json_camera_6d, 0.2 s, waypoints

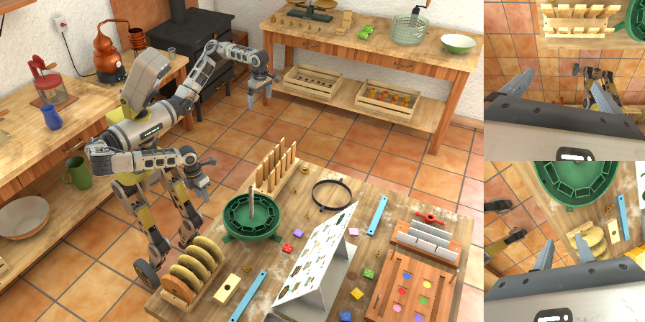R -154 143 1515, 20 78 59, 68 33 -66, 40. L 83 -278 1757, 3 75 66, -68 50 -53, 110. Base. Camera 1358, -3 -75 -67
{"right": {"position": [-0.154, 0.143, 1.515], "rotation": [0.708, -0.536, 0.459, 0.675, 0.326, -0.661], "gripper": 0.040}, "left": {"position": [0.083, -0.278, 1.757], "rotation": [0.730, 0.438, -0.525, -0.683, 0.501, -0.532], "gripper": 0.110}, "base": [0.000, 0.000, 0.000]}

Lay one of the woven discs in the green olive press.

{"right": {"position": [-0.159, 0.190, 1.503], "rotation": [0.925, -0.369, 0.085, 0.278, 0.509, -0.815], "gripper": 0.040}, "left": {"position": [0.083, -0.278, 1.757], "rotation": [0.730, 0.438, -0.524, -0.683, 0.501, -0.532], "gripper": 0.110}, "base": [0.000, 0.000, 0.000]}
